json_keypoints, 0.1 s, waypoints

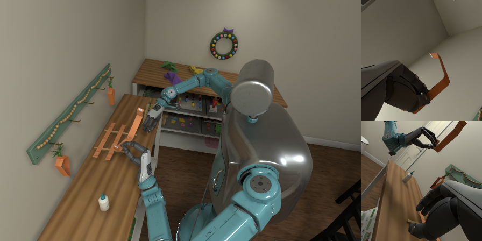R 488 -206 122, 19 33 -93, 43 82 38, 28, tips 15 25 124, 21 67 125, 4 69 125. L 529 76 277, 91 -35 24, 35 30 -89, 0, tips 14 -42 123, 20 -52 124, 3 -51 125. Base. Camera 365 572 825, -3 -79 -62, -99 -8 14
{"right": {"points": [465.8, -245.9, 232.7, 477.9, -226.2, 112.5, 498.5, -186.6, 130.7], "thumb": [15.2, 25.0, 124.4], "index": [21.0, 67.3, 125.3], "middle": [4.2, 69.2, 125.2]}, "left": {"points": [420.8, 117.8, 248.8, 532.9, 78.5, 268.1, 526.0, 72.6, 285.9], "thumb": [14.3, -41.8, 123.3], "index": [20.4, -51.7, 124.4], "middle": [3.4, -50.8, 124.6]}, "base": [0.0, 0.0, 0.000]}

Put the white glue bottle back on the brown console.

{"right": {"points": [485.3, -297.8, 240.7, 486.4, -284.9, 119.1, 520.0, -254.9, 131.6], "thumb": [14.4, 25.8, 124.2], "index": [21.1, 68.5, 125.5], "middle": [4.2, 68.8, 124.4]}, "left": {"points": [425.6, 79.0, 227.9, 543.3, 56.6, 240.3, 537.9, 46.6, 256.7], "thumb": [17.5, -74.9, 105.3], "index": [19.4, -27.9, 110.7], "middle": [5.5, -35.8, 115.2]}, "base": [0.0, 0.2, 0.000]}
